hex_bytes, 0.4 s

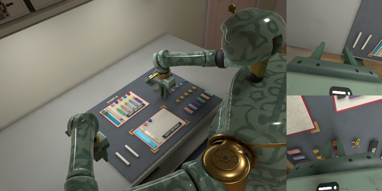R 31 866 944, 1 100 -1, -69 1 72, 17. L -228 784 512, 0 100 0, 72 0 69, 60. Base. Camera 893, -6 67 74, 100 8 0

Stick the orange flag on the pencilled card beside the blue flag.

8207F0746800800800FFF80080080080080080074C800800800
